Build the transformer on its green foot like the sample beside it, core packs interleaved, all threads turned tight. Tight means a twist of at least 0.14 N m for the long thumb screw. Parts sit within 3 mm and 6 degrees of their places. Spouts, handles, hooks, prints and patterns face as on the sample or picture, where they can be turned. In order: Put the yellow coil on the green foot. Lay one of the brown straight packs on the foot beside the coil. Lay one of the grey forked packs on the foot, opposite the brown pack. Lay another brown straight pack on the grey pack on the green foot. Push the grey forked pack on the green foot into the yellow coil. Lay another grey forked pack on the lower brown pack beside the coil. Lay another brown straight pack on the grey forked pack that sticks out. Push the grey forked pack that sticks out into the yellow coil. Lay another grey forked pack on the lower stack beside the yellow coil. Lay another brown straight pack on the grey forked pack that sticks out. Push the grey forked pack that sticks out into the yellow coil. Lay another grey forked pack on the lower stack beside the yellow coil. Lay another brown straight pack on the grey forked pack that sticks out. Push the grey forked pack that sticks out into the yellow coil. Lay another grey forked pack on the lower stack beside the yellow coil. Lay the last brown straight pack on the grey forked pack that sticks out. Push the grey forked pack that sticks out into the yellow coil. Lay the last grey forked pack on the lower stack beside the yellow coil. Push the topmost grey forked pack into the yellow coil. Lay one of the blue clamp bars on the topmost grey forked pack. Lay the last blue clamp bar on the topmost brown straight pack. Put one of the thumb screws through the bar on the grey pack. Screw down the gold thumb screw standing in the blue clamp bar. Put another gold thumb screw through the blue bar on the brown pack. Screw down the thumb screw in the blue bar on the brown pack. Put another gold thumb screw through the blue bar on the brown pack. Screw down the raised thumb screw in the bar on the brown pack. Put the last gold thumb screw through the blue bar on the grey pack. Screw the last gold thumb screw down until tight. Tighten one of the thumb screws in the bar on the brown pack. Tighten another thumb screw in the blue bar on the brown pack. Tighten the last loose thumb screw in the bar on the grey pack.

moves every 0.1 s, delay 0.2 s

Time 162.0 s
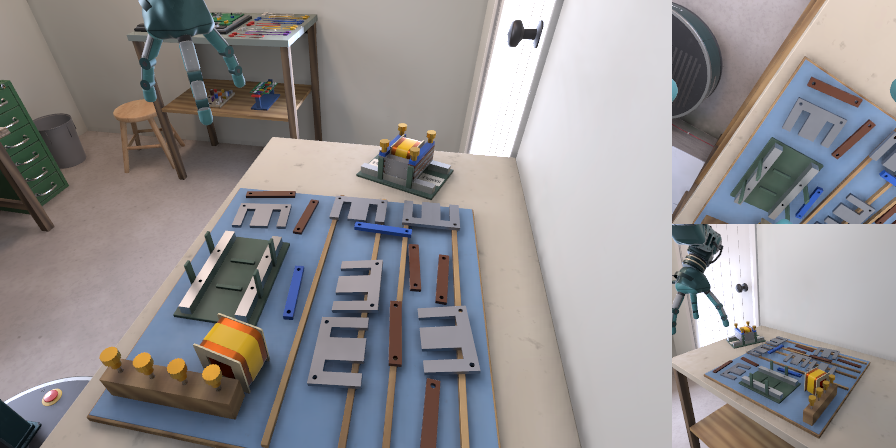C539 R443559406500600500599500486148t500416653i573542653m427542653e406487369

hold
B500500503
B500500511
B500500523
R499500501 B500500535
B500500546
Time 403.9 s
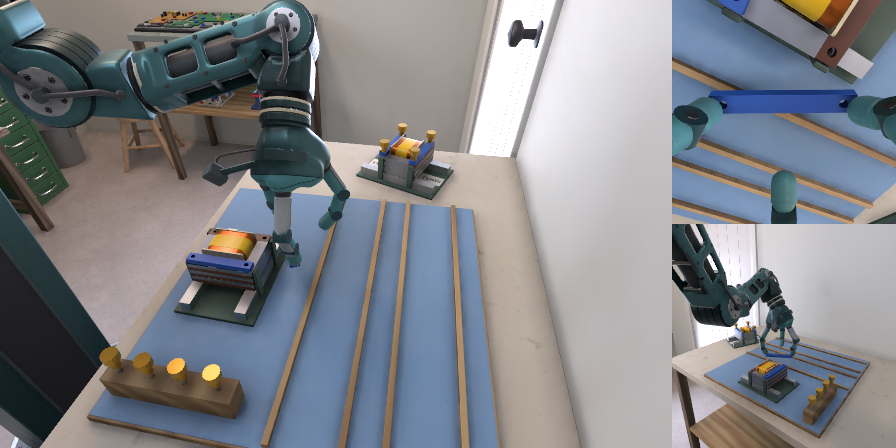C539 R486587359509600504515495599074t500446652i548528653m477513648e419538365

R466496522500454500500
R465502517500457500500
R469508507501469500500
R477512499501483500500
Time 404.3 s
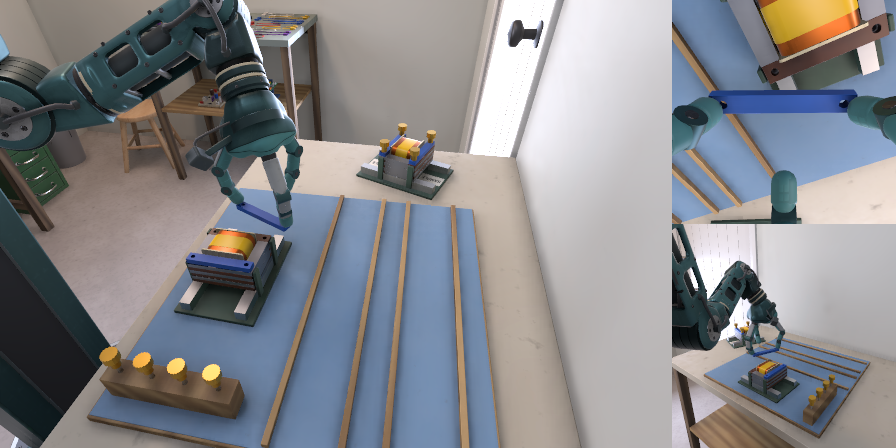C539 R473583370505600508452495587074t500446652i548528653m477513648e401545365

R488510496501493500500
hold
hold
hold
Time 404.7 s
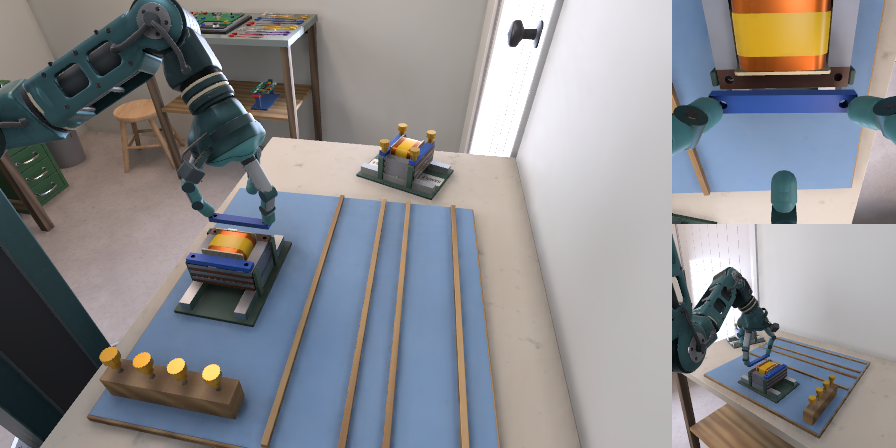C539 R463586372503599510427495568074t500446652i548528653m477513648e388548361

R500502498
R499503495500501500500
R499505494
R500506496
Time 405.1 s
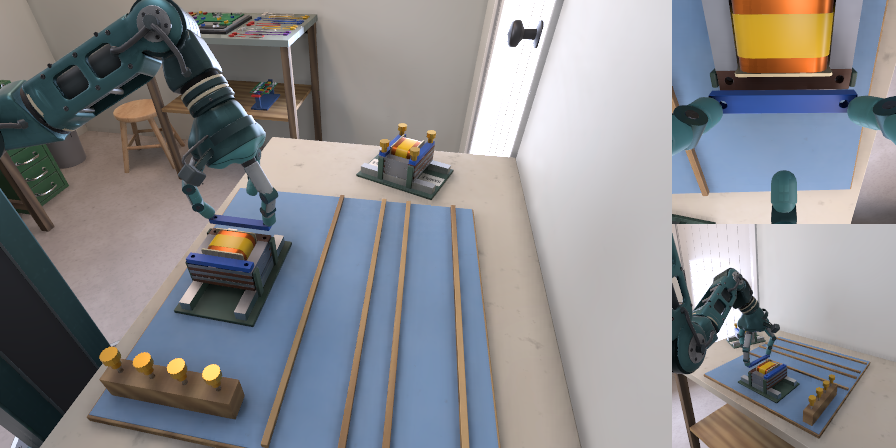C539 R463587372503599510427495568074t500446652i548528653m477513648e388548361

R500505498
R500503499
R500502500
R500501500
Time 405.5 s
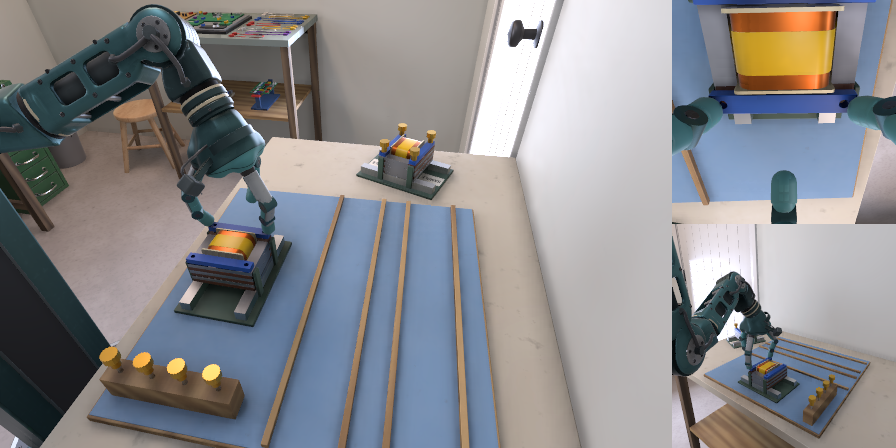C539 R463589370503599510428495569074t500446652i548528653m477513648e387548361

hold
hold
Rt500511499i487492499
Rt500500501i500500499
Rt500499500i501501500m499500502
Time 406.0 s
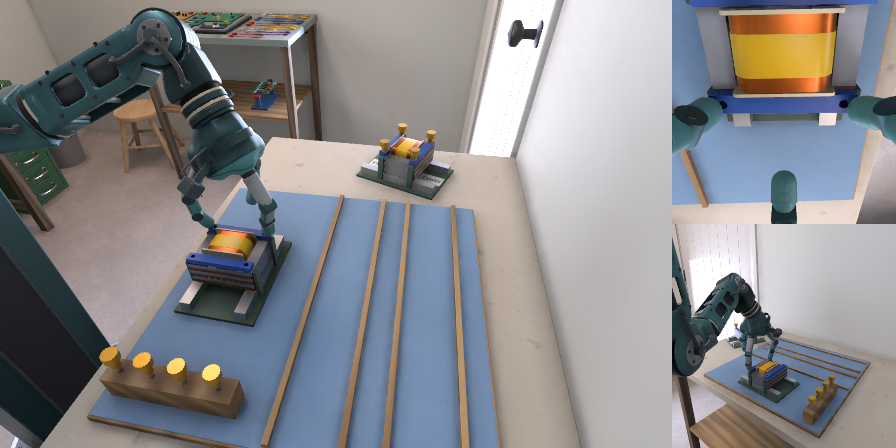C539 R463590370503599510428495569074t500446652i548528653m477513648e387548361

Rt500498500i502501500m498501502
Rt500497499i503502500m498501502
Rt500493500i506503500m485508503
Rt500495500m477513503
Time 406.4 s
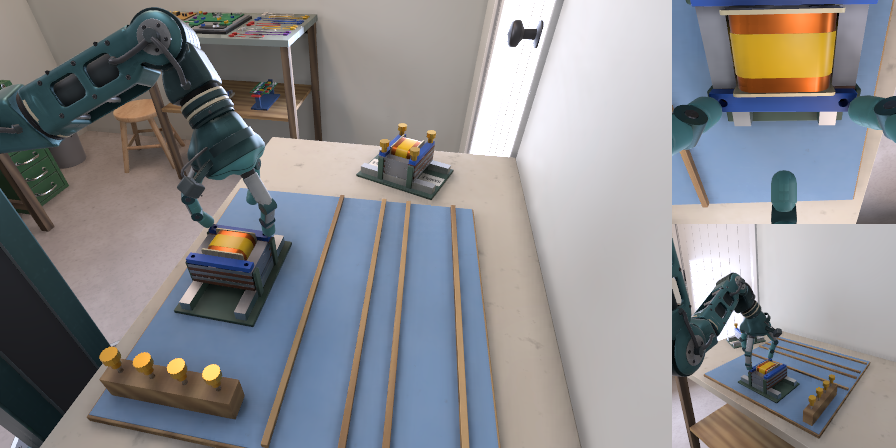C539 R463590370503599510428495569076t500445653i549528652m476514650e387548361

Rt500498500i502501500m478513502
Ri499499500m485509500
Ri498499500m492505499
hold
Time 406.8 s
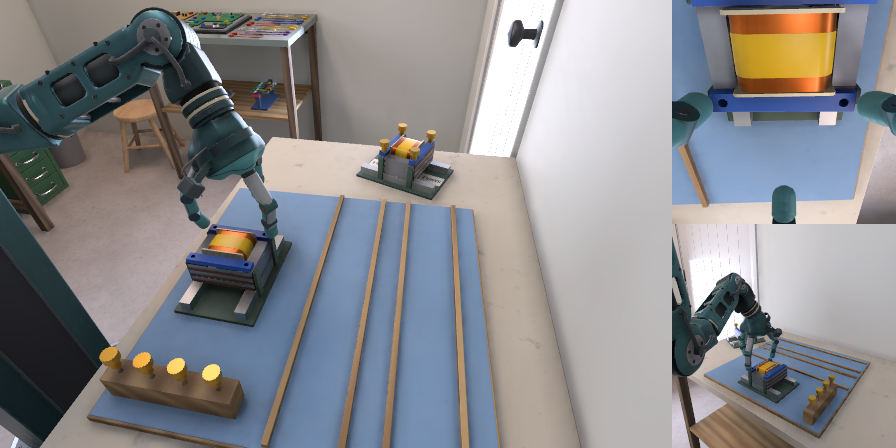C539 R463590370503599510428495569098t500439652i554531652m457525654e387548361

Rm497502499
hold
hold
Rt500499500i501500500m499501500
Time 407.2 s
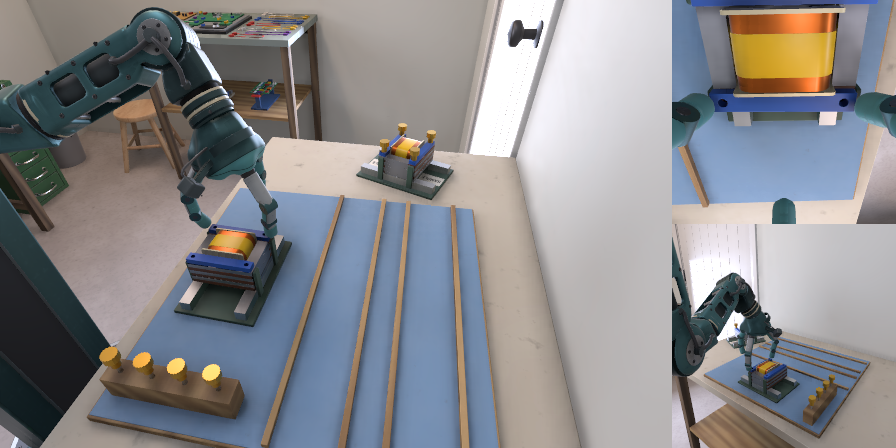C539 R463590370503599510428495569103t500440652i552530652m449530652e387548361

Rt500493501i506503501m494504501
Rt500486502i513508502m486508502
Rt500482501i518510500m482511500
Rt500484500i515508499m485509499
Rt500489499
Rt500494499
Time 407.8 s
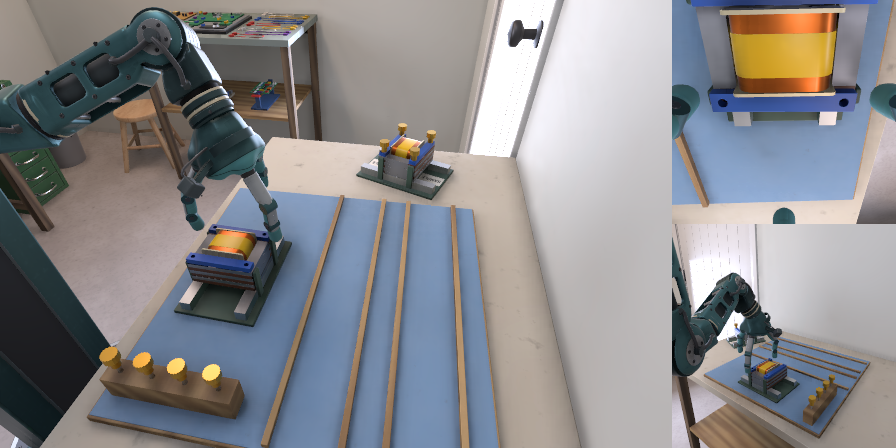C539 R463590370503599510428495569132t500427654i565537654m435537654e387548361

Rt500498499
hold
R500497500
R500492500
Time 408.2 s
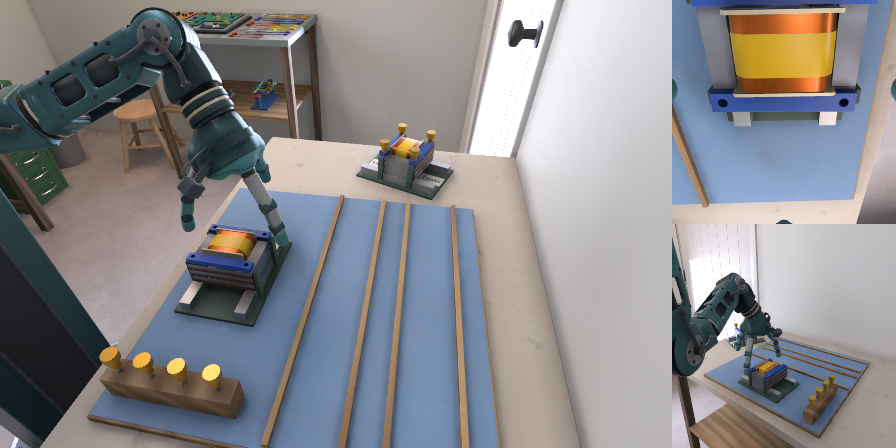C539 R463590370503599510428495569148t500416653i573542653m427542652e387548361

R500489500t500506500i495497500m505497500
R500488500t500512500i490494500m510494500
R500491500t500512500i490494500m510494500
Rt500509500i491495500m510494500
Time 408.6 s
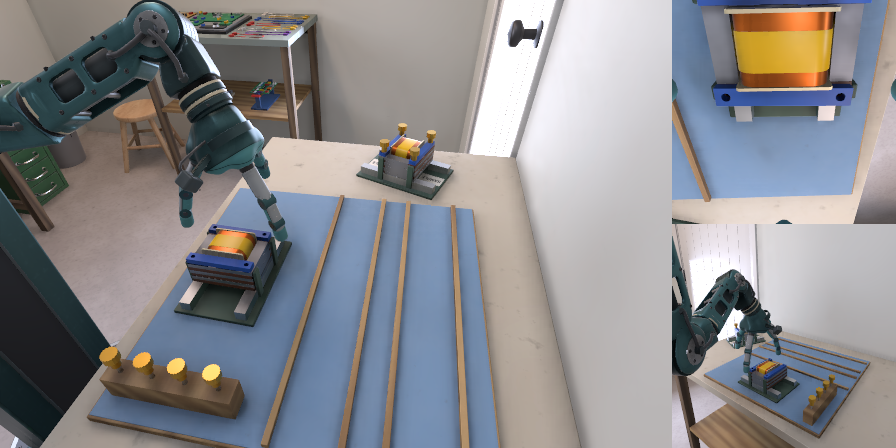C539 R463587370503599510428495569148t500417653i572542653m428542653e387548361

Rt500506500i491495500m510494500
Rt500505500i491495500m510494500
Rt500505500i491495500m510494500
Rt500506500i491495500m510494500 B498500500
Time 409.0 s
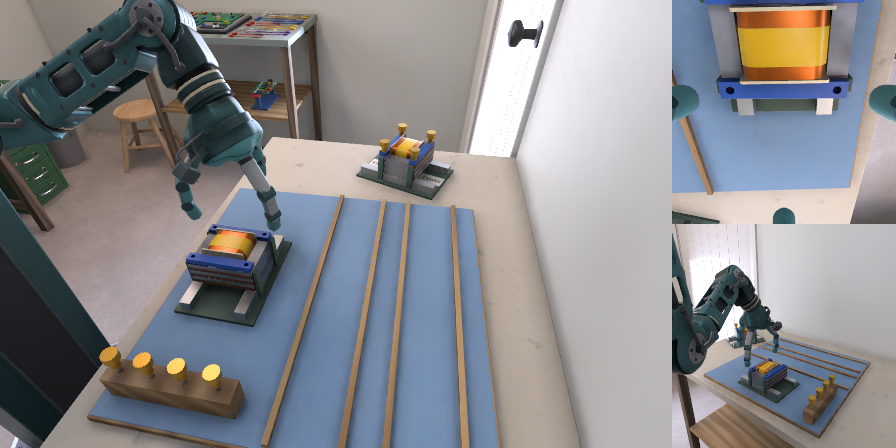C539 R463585370503599510428495569123t500430653i561535653m440535653e388548361

Rt500507500i490494500m510494500 B488500500
Rt500508500i490494500m510494500 B472500499
Rt500509500i490494500m510494500 B457500499
Rt500509500i490494500m510494500 B452500500
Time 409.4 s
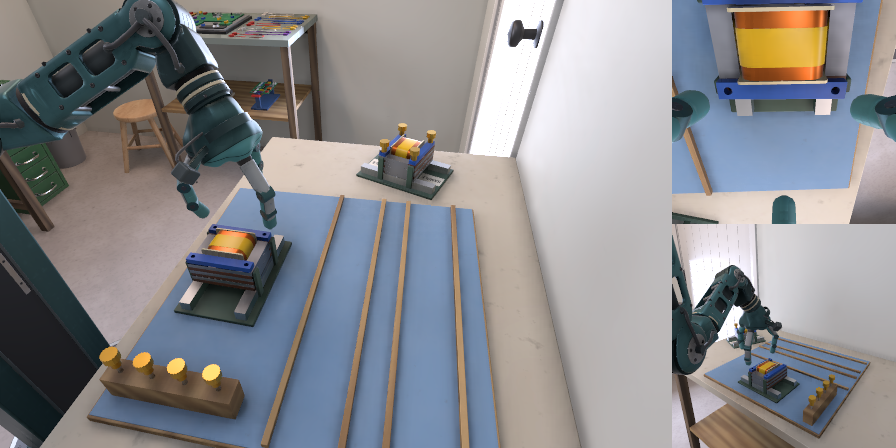C539 R463585370503599510428495569101t500437653i550529653m452528653e387548361

Rt500508500i490494500m510494500 B456500500
Rt500509500i489494500m511494500 B469500500
Rt500512500i489494500m511494500 B486500500
Rt500512500i489493500m511494500
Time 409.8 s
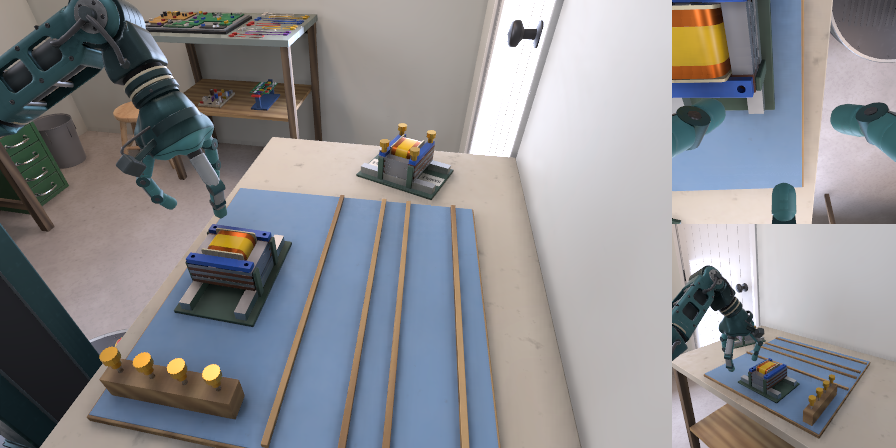C539 R443584375503599510428495569073t500449653i537521653m465520653e369548366

Rt500512500i490494500m505497500
Rt500513500i494497500m505497500
Rt500513500i497498500
Rt500503499i495497498m505497498
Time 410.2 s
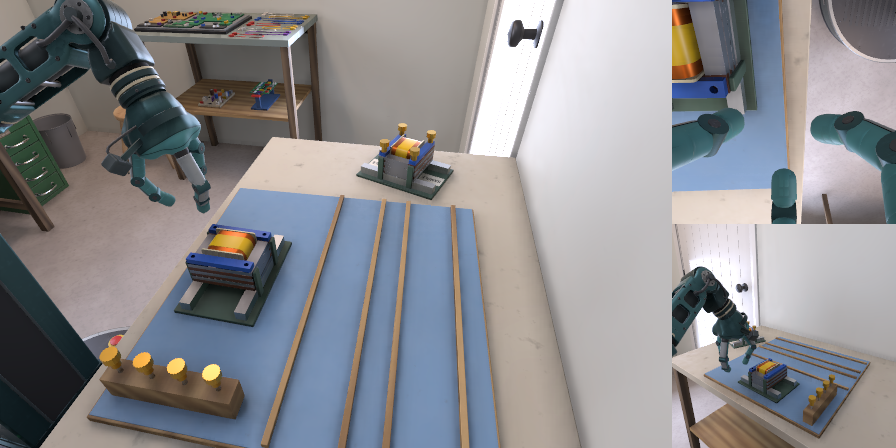C539 R441585375502599510428495569045t500463653i524514653m477514653e366548367

Rt500506497i489494495m511494495
Rt500502499i499499499m501499499
Rt500508498i495497498m505497498
Rt500511497i491495496m509495496
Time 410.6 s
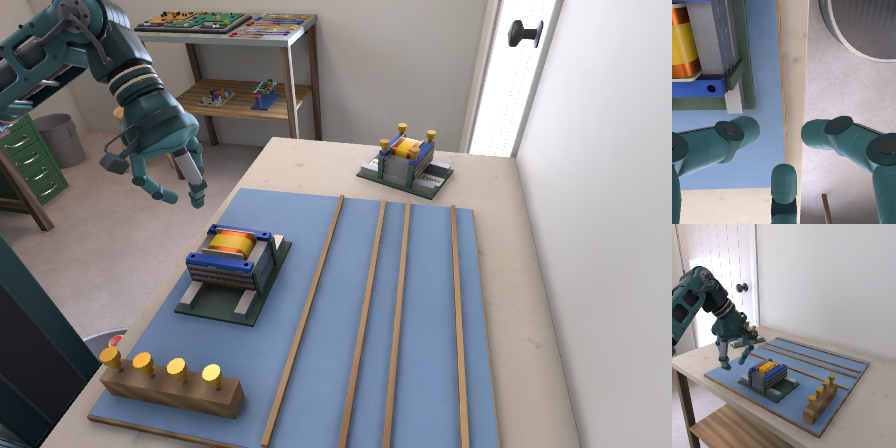C539 R440584375503599510428495569029t500472652i517510651m482510651e366548367

Rt500513495i486492492m514492492
R499497500t500496502i505503502m495503502
R500490500i512507506m488507506e500491500
R501482500e500482500
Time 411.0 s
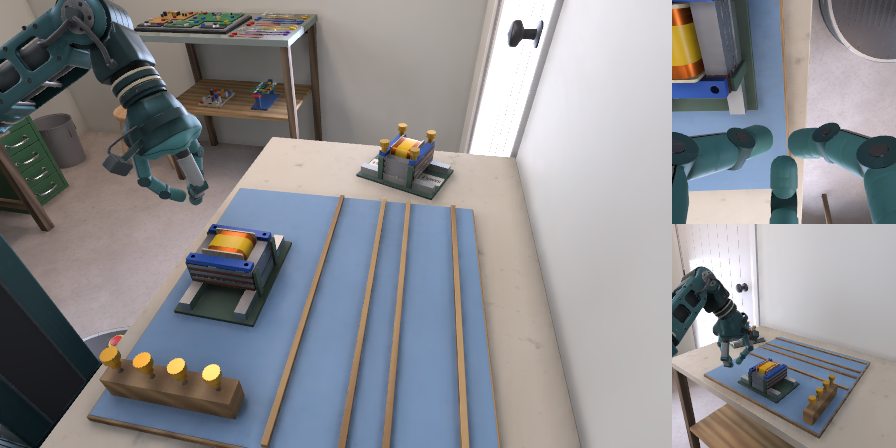C539 R441585375503599510428495569006t500485648i508505647m492505647e366548367

R501476500t500497502e500477500
R500474500e501478500
R499475500e501478500
R499477500e500478500
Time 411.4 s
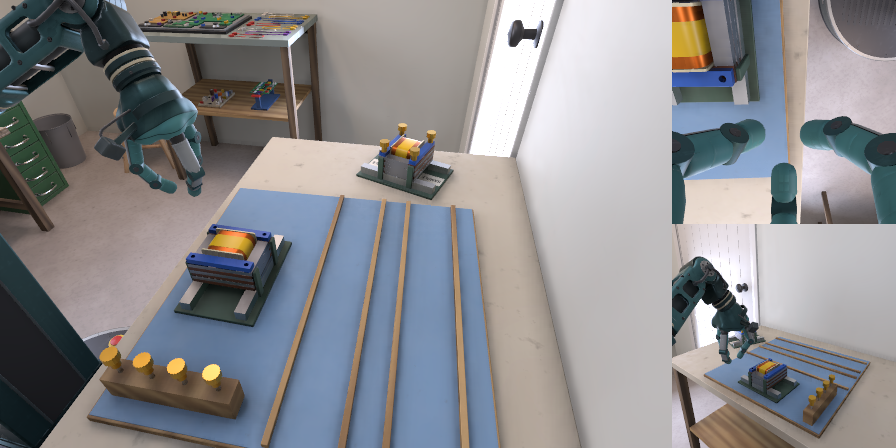C539 R441580375503599510428495569028t500476652i519511652m481511652e366542367

R500481500e499478500
R501487500e498480499
hold
hold
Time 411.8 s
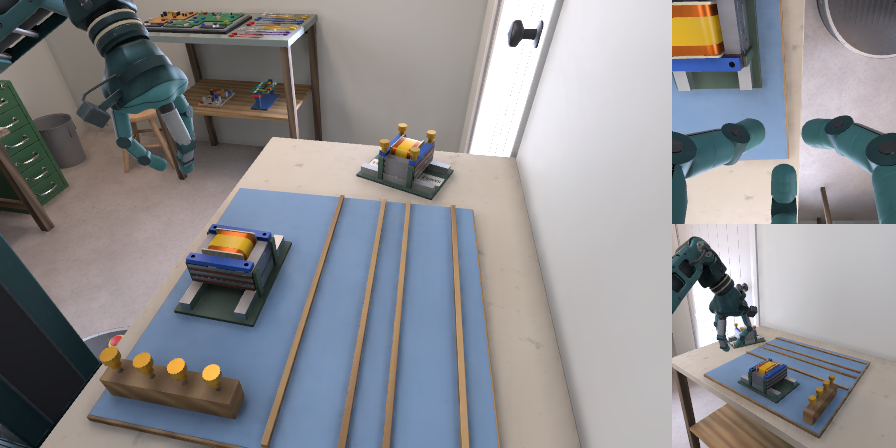C539 R441568375503599510428495569030t500476653i520511653m480512653e366533367

hold
hold
hold
R499502490500503501500
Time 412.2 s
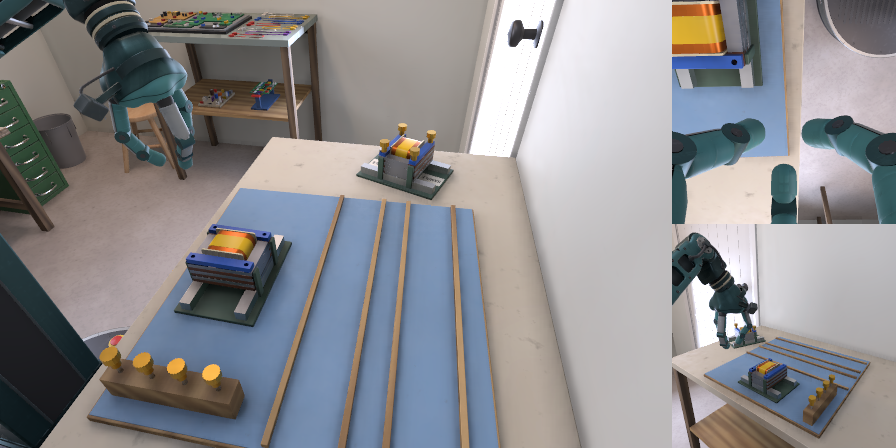C539 R441567375503599510428495569030t500476653i520511653m480512653e366530367

R499504478500507501500
R498507462500511502500
R497510451500514503500
R496512445500516503500
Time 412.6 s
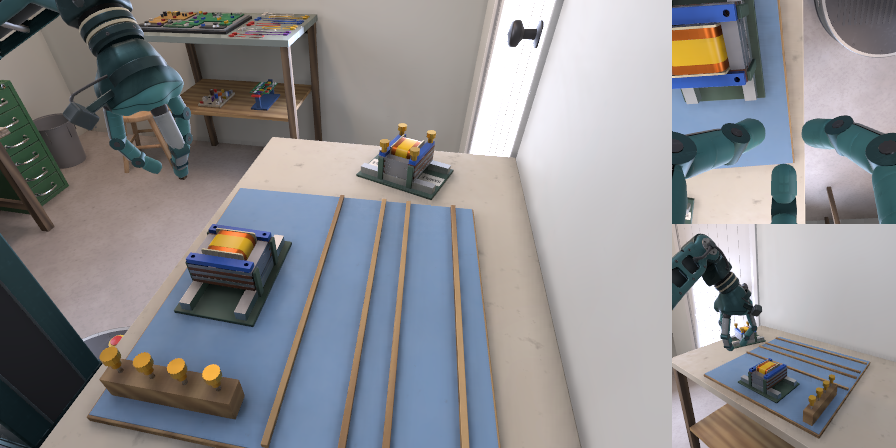C539 R441568371502599510431494572030t500476653i520511653m480512653e366530366

R497512444500517503500
R497512444500517503500
R497513444500517503500
R496515444500517503500
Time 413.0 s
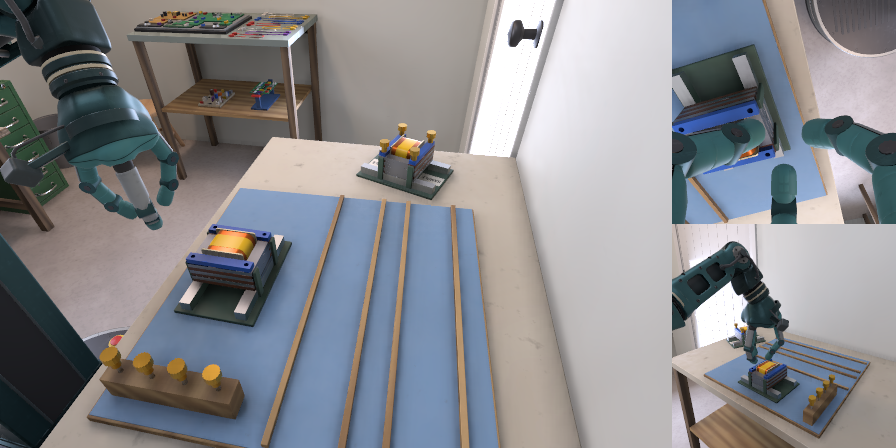C539 R439573347500599511451490587030t500476653i520511653m480512653e366530363

R497516444500517503500
R497518446501517502500
R497519450501515502500
R497518464500511502500
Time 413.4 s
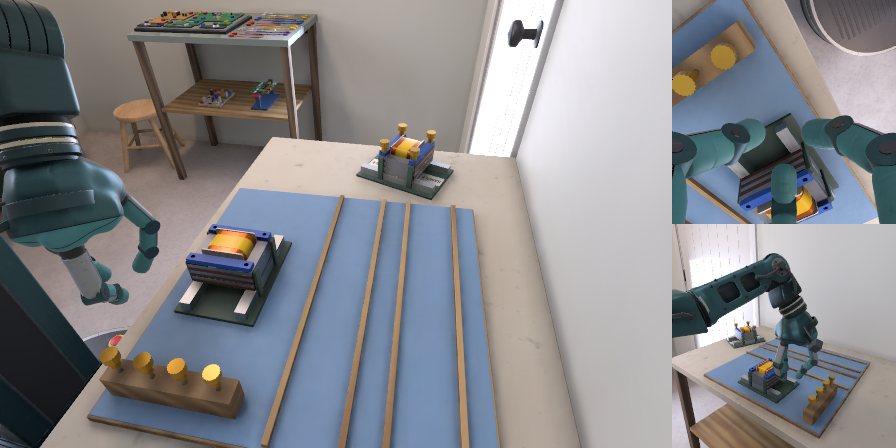C539 R437580324498599513474487596030t500476653i520511653m480512653e371529358

R499515478499507501500
R500508491
hold
R500500500
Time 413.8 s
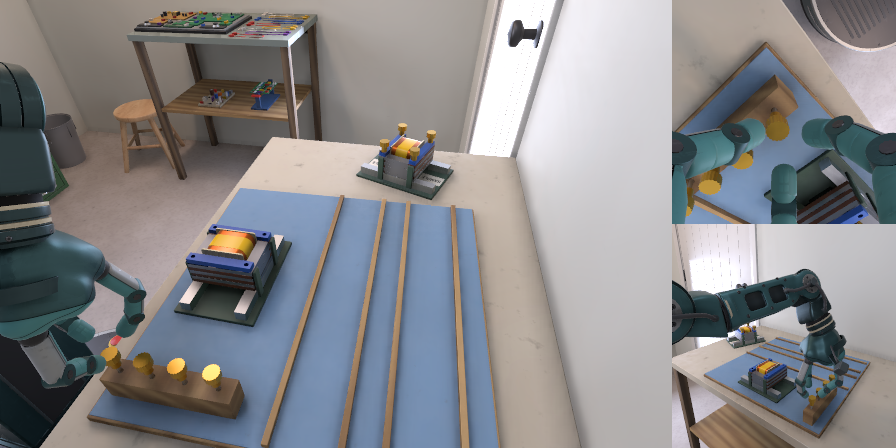C539 R436587311498599514488485598030t500476653i520511653m480512653e377527352

R500500501500500500500
R500501500
R500504500
R500508500
R500509500
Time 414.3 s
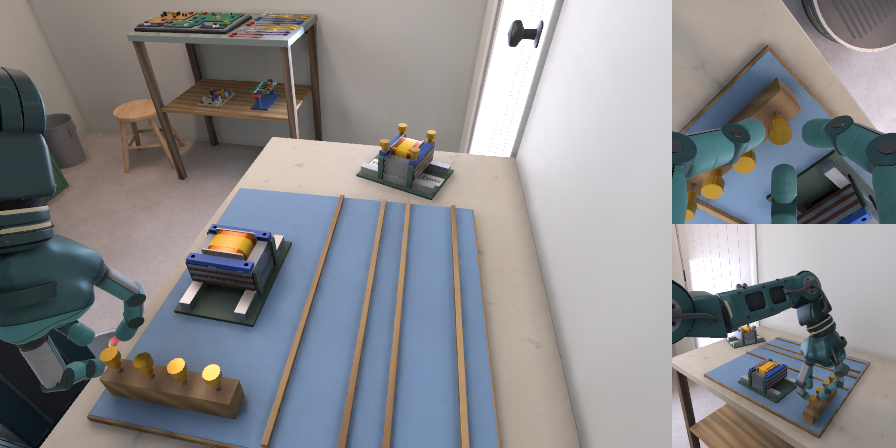C539 R436587310498599514488486598030t500476653i520511653m480512653e377527352

R501508500t500503500i497498500m503498500
R500506500t500506500i495497500m505497500
R500505500
Rt500506500i495497500m505497500
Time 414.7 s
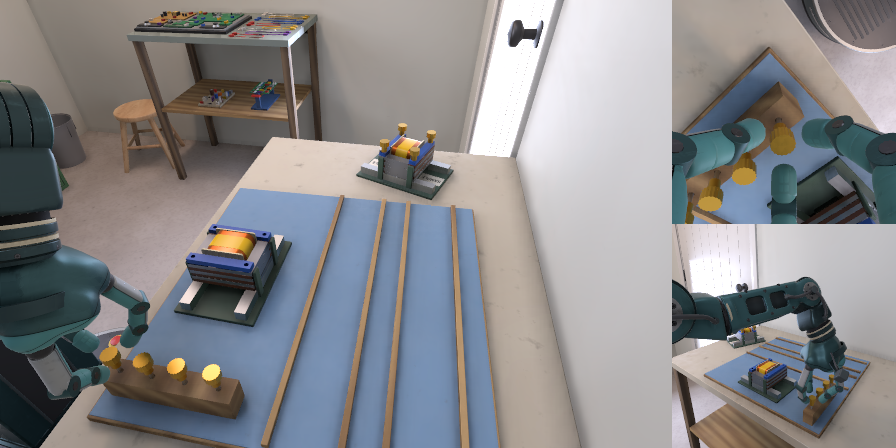C539 R436590310498599514488486598030t500476653i520511653m480512653e377527351

Rt500501499i498499499m501499499
R500500500t500508497i490494495m510494495
Rt500515492i481489488m519489488
Rt500522488i474485481m526485482
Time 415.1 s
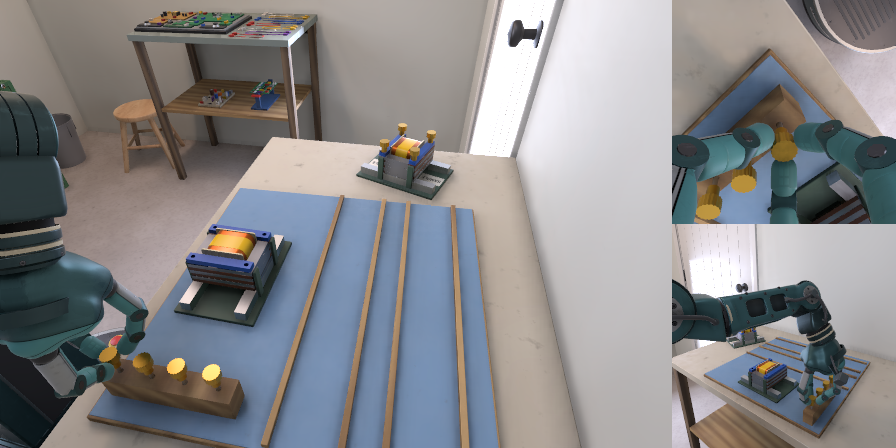C539 R436592310498599514488486598017t500483653i515508653m485509653e377527352

Rt500522488i473485481m527485481
Rt500521488i475485482m526485482
Rm525485482
R500500501t500520489i476486483m525486483
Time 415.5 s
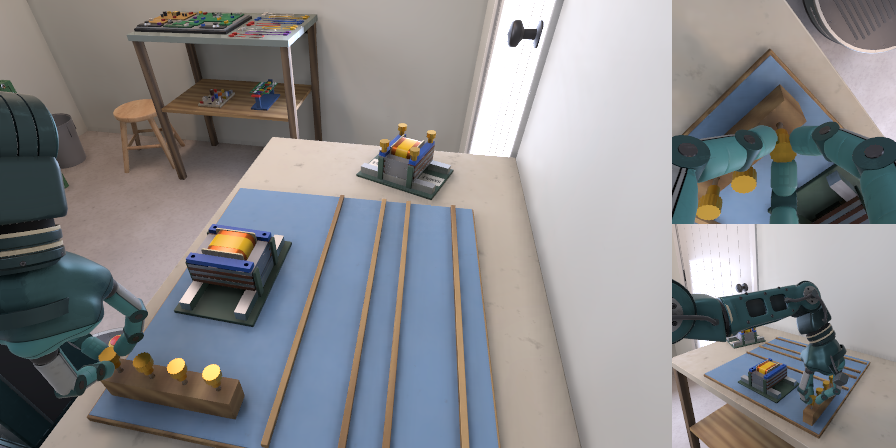C539 R436592310498599514488486598011t500486651i512507651m487507651e377527352

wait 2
Rt500519489i477487484m524486483
R500496500
R500490500
R500484500
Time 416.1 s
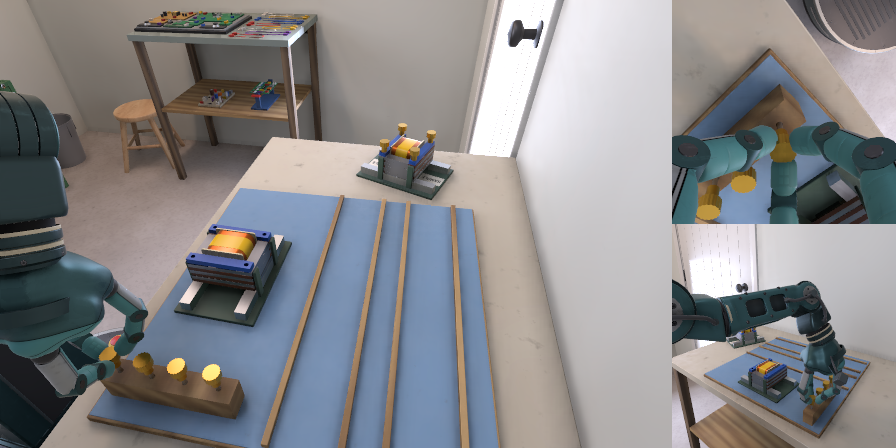C539 R436592310499599514488486598011t500486651i512507651m487507651e377527352

R500481500
R500481500
R500483500
R500487500
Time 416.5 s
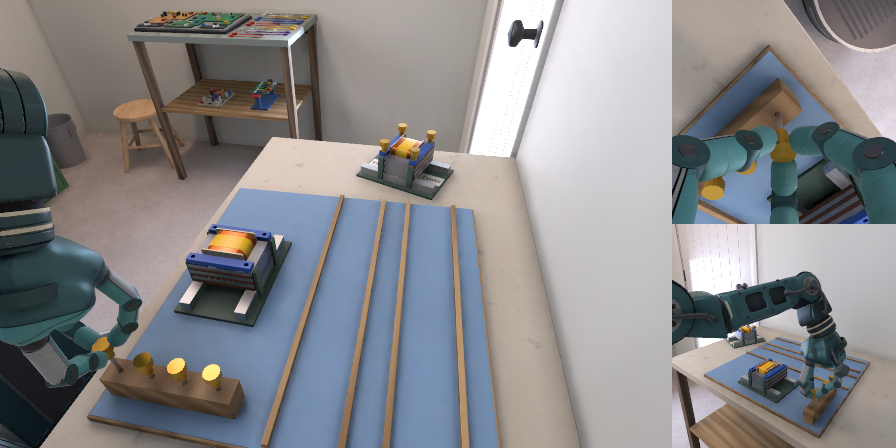C539 R436586310499599514488486598011t500486651i512507651m487507651e377527352

hold
R500498500
hold
hold
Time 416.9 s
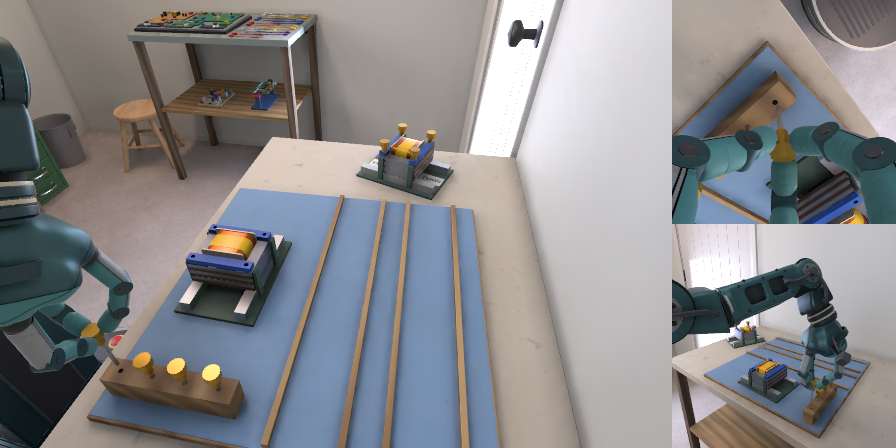C539 R436581310499599514488486598011t500486651i512507651m487507651e377527352

R507494508500498500500
R515488517500494500500
R526484529499490499500
R534484538499486498500
R539485544500484498500
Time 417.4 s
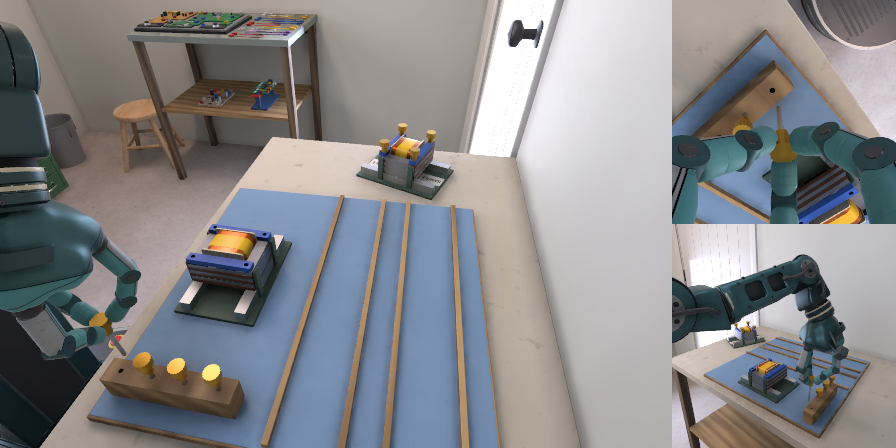C539 R439579313498599514485486598011t500486651i512507651m487507651e379527352

R541487545500484499500
R541491545500484499500
R539495543500485498500
R529502533501488498500
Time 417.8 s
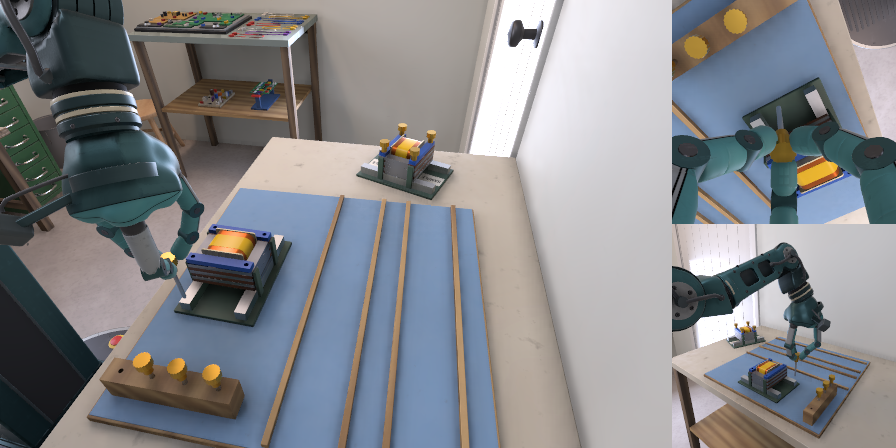C539 R454573330497599512464488593011t500486651i512507651m487507651e386525356

R518507521501492498500
R508507509
hold
hold
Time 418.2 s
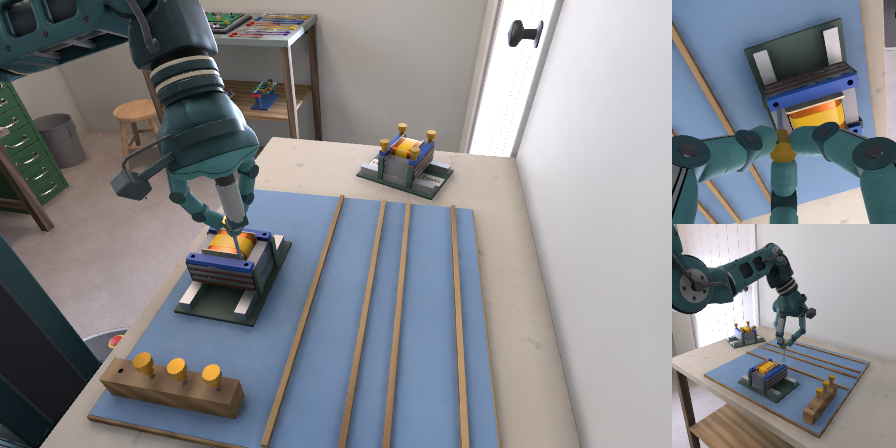C539 R467573344497599512448488585011t500486651i512507651m487507651e394521360

hold
R500501500498500501500
R500502500497500502500
R500502500497500502500
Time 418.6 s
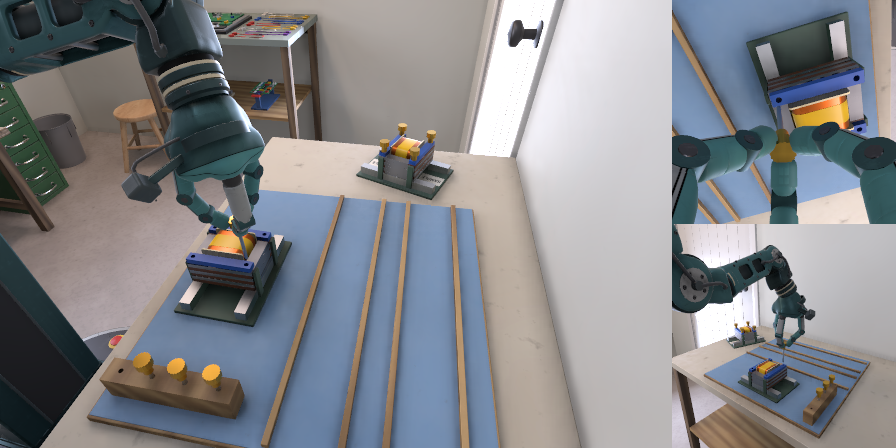C539 R467574345498599512448489584011t500486651i512507651m487507651e394521360

hold
R500502500499500500500
R500503500
R499504500
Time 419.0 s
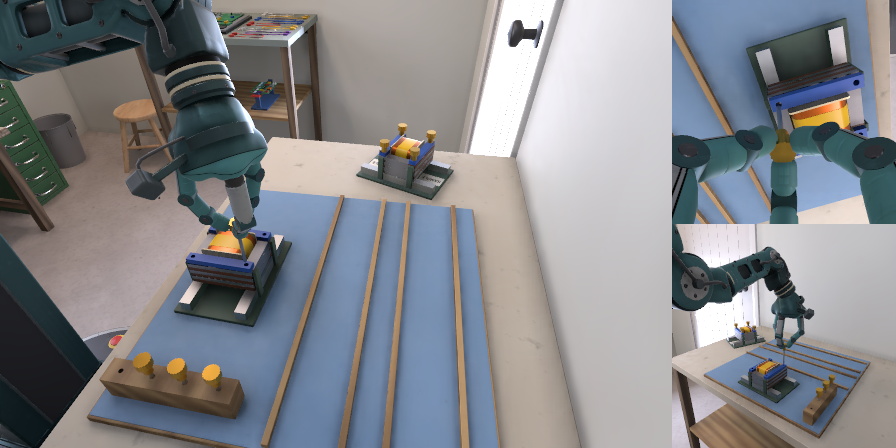C539 R467575345495600508448490585011t500486651i512507651m487507651e395521360

R499503500
R500503500
R500503500i478487485
hold
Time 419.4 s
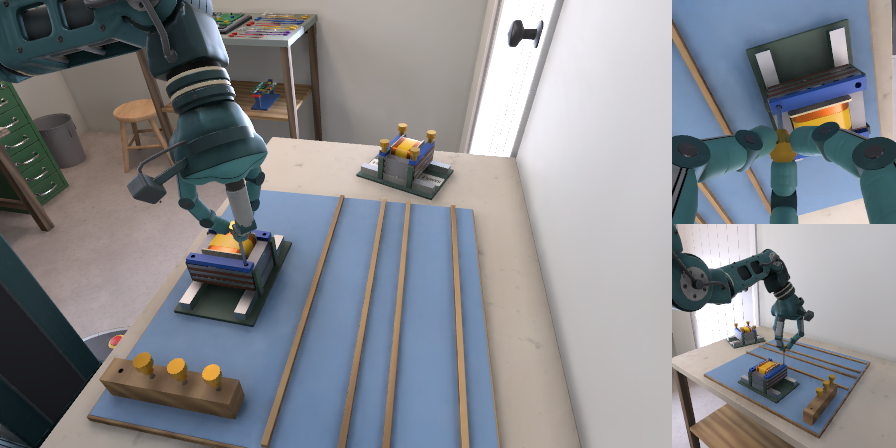C539 R467576345495600508448491585011t500486651i512507651m487507651e395521360

hold
hold
R501502500500496500500
R501505500500491500500
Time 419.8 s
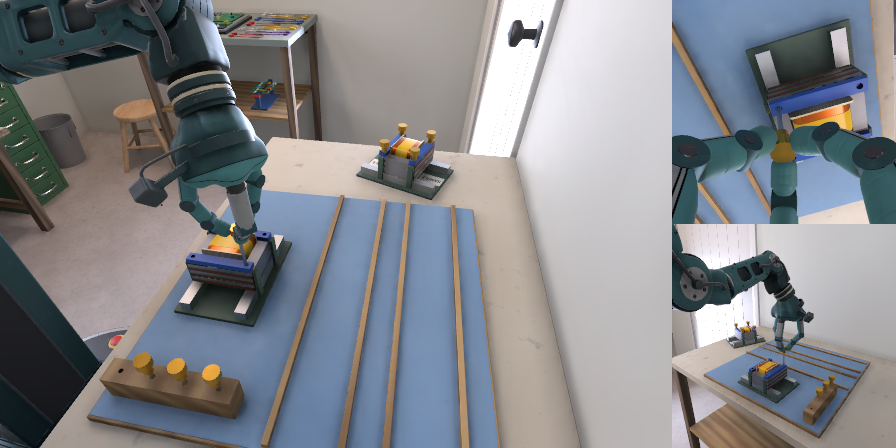C539 R467577345496600508448491585011t500486651i512507651m487507651e395521360

R501507500500489500500
R500506500500489500500
R500506500500488500500
R500506500500488500500
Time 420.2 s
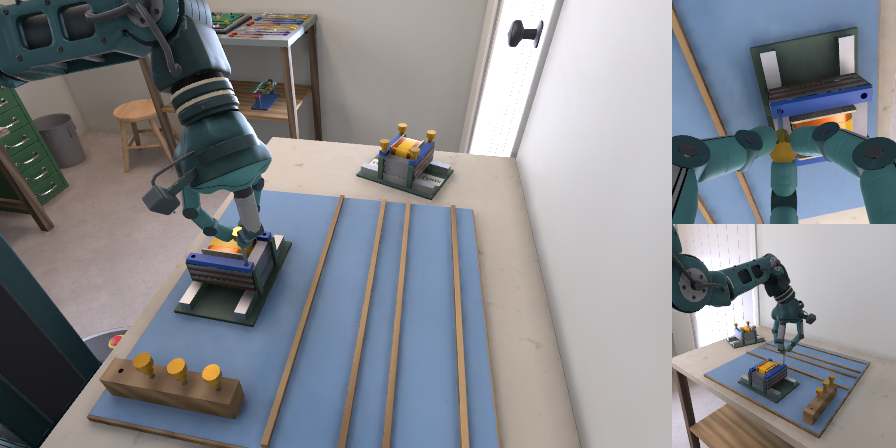C539 R467579345494600507438491578011t500486651i512507651m487507651e394521360

R500504500500492500500
hold
hold
hold
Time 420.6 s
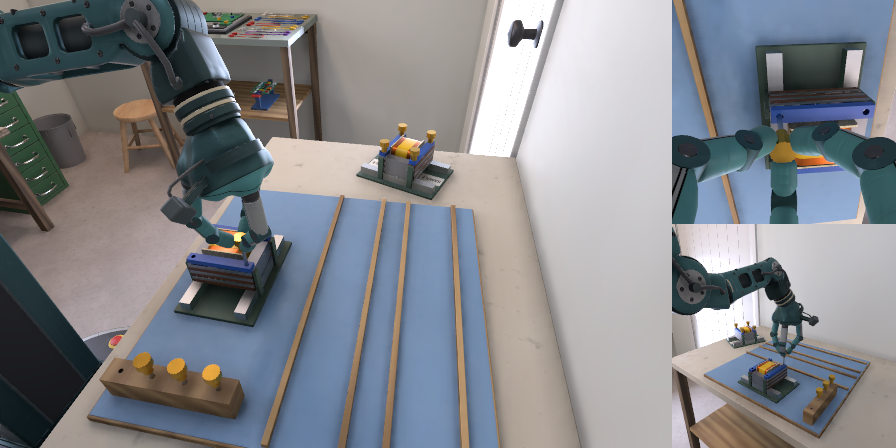C539 R467581345493600507428491569011t500486651i512507651m487507651e393522360

R500504500500493500500
R500508500500486500500
R500510500500483500500
R500509500500483499500
R500509500500484500500
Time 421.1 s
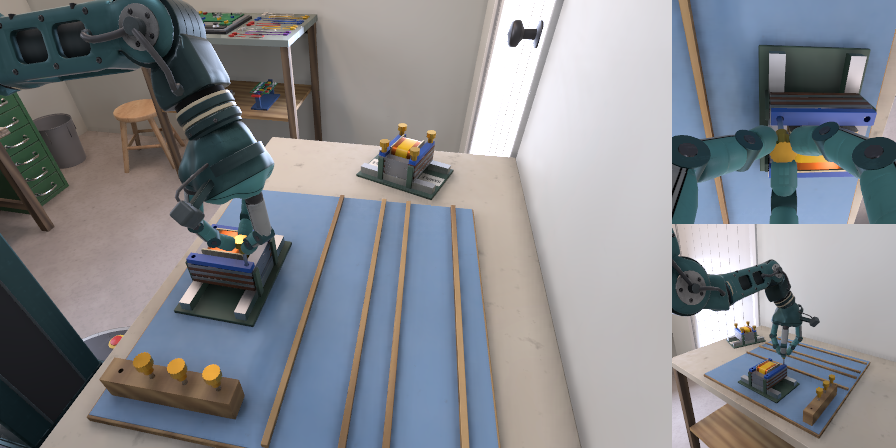C539 R467582345493600506422491562011t500486651i512507651m487507651e392522360

R500508500500487500500
R500506500500491500500
R500505500500494500500
R500504500
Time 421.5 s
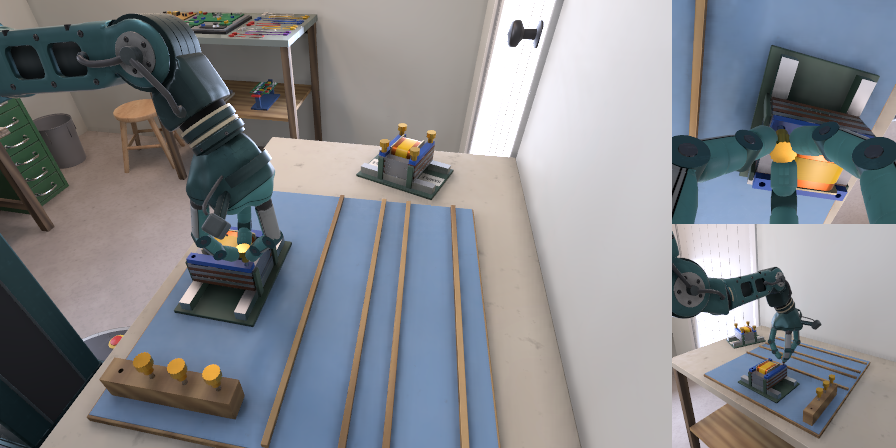C539 R468586345491600504410491543011t500486651i512507651m487507651e391523359

R500503500
hold
hold
R500502499502523502500
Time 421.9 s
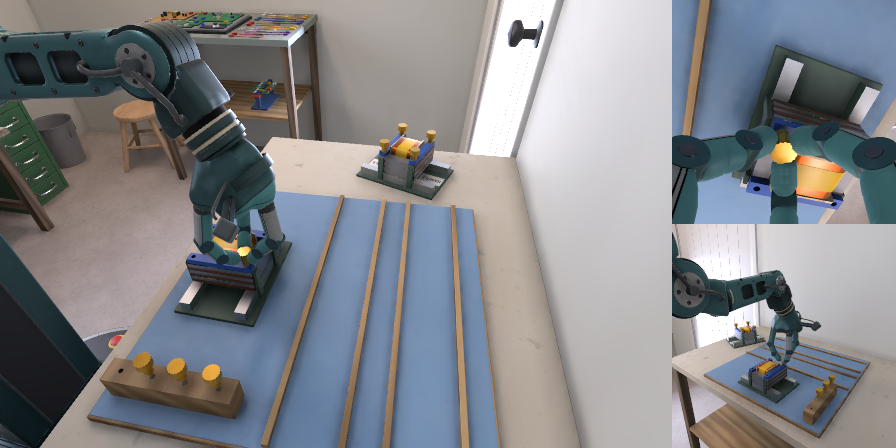C539 R467587345491600504408491538011t500486651i512507651m487507651e391523359

R500501499503546504500
R500501499502559504500
R500501499501562502500t500520489i477488485m524485483
R499501500500563501500
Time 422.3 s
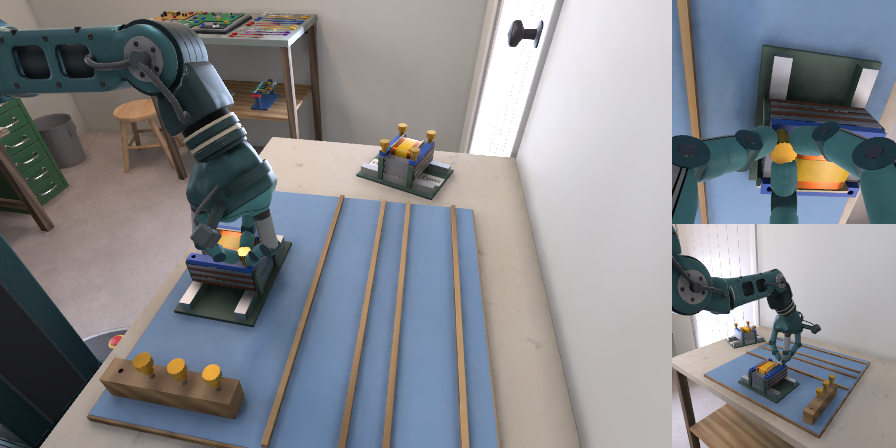C539 R467587345491599509424487563011t500486651i512507651m487507651e394521359

R499501500500564500500i477487485m525485483
R499501500500564500500
R499501500500563501500
R499501500500562501500
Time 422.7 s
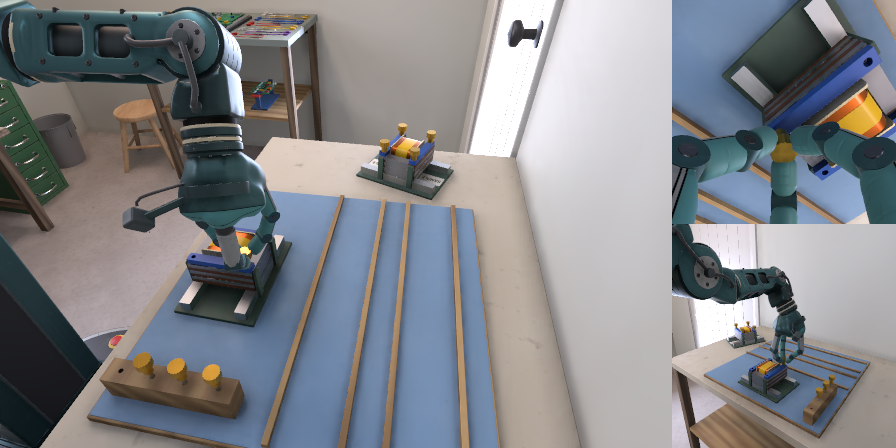C539 R467587345499599514489486598011t500486651i512507651m487507651e402516360

R500501500500563501500t500519489i477488485m524485483
R500501501501563501500
R500501501501563501500
R500501500501563500500t500519490i478488486m523486484
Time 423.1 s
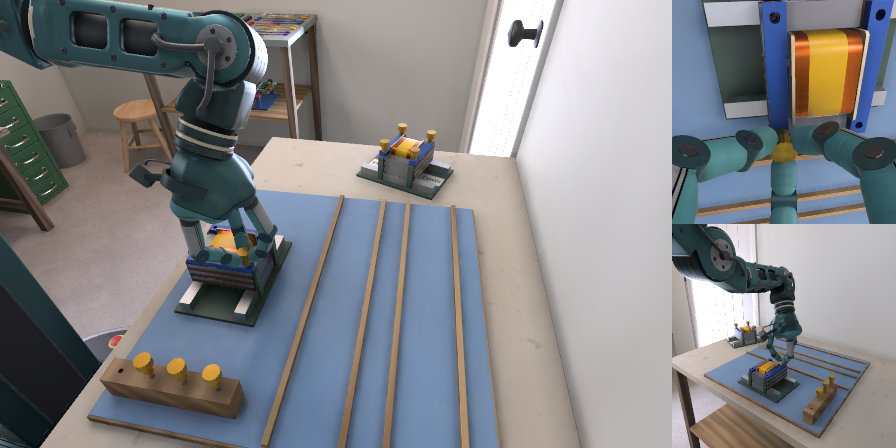C539 R467588345512599508577486562011t500486651i512507651m488507651e411509358

R500501500501563500500
R500501500501563500500
R501501500501563500500
R501501500501564500500
